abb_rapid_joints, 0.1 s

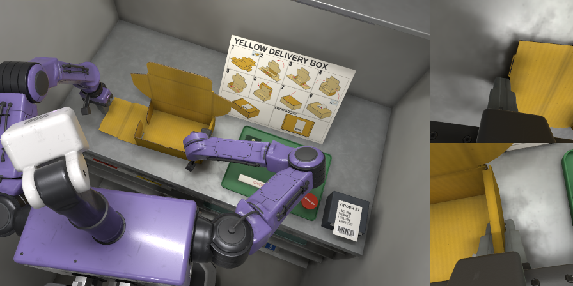R joints 78 44 69 119 -123 -87 128, 481 -147 29, 55 -10 -83, -17 -98 0, 13. L joints 118 4 1 84 12 -40 -4, 546 250 28, -2 -7 -100, -17 -98 7, 0. Torso joints 784. Base. Camera -74 -209 1186, 42 3 -91, 13 -99 3
T_ROB_R: MoveAbsJ [78.2,43.8,68.6,118.5,-123.1,-86.7,127.8], vmax, fine, tool0;
T_ROB_R: g_MoveTo 13.1;
T_ROB_L: MoveAbsJ [117.6,4.1,1.2,83.9,12.1,-40.4,-4.1], vmax, fine, tool0;
T_ROB_L: g_MoveTo 0.0;
Set_torso [784.5];
Set_base [0.0,0.0,0.0];

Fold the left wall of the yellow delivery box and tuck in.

T_ROB_R: MoveAbsJ [77.7,43.8,68.2,118.5,-125.3,-86.4,128.4], vmax, fine, tool0;
T_ROB_R: g_MoveTo 7.2;
T_ROB_L: MoveAbsJ [120.4,10.4,5.2,84.7,14.7,-45.7,-6.5], vmax, fine, tool0;
